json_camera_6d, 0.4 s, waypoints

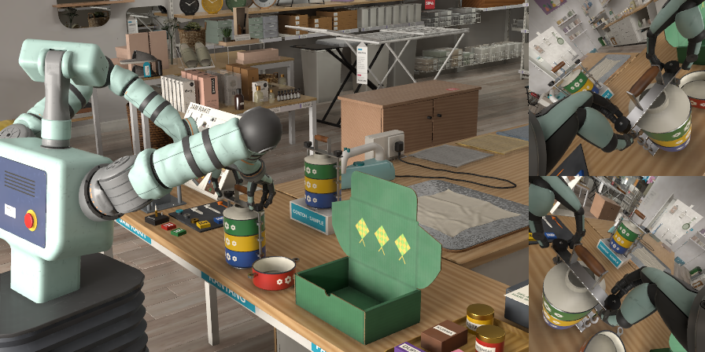R -16 75 1918, -12 90 41, 67 -23 71, 31, tips 12 17 104, 18 61 105, 4 61 106. L -101 45 2033, 11 99 9, -93 13 -34, 31, tips 13 -17 104, 18 -61 106, 3 -61 105. Base. Camera 812, -4 -96 -29
{"right": {"position": [-0.016, 0.075, 1.918], "rotation": [-0.735, -0.362, 0.573, 0.666, -0.231, 0.709], "gripper": 0.031, "thumb": [0.012, 0.017, 0.104], "index": [0.018, 0.061, 0.105], "middle": [0.004, 0.061, 0.106]}, "left": {"position": [-0.101, 0.045, 2.033], "rotation": [0.349, 0.050, -0.936, -0.931, 0.133, -0.340], "gripper": 0.031, "thumb": [0.013, -0.017, 0.104], "index": [0.018, -0.061, 0.106], "middle": [0.003, -0.061, 0.105]}, "base": [0.000, 0.000, 0.000]}

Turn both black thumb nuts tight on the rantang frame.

{"right": {"position": [-0.015, 0.074, 1.917], "rotation": [-0.934, -0.259, 0.245, 0.316, -0.286, 0.904], "gripper": 0.025, "thumb": [0.013, 0.021, 0.104], "index": [0.018, 0.058, 0.105], "middle": [0.004, 0.057, 0.105]}, "left": {"position": [-0.099, 0.045, 2.032], "rotation": [0.338, 0.052, -0.940, -0.935, 0.132, -0.329], "gripper": 0.026, "thumb": [0.013, -0.020, 0.104], "index": [0.018, -0.056, 0.105], "middle": [0.003, -0.057, 0.105]}, "base": [0.000, 0.000, 0.001]}
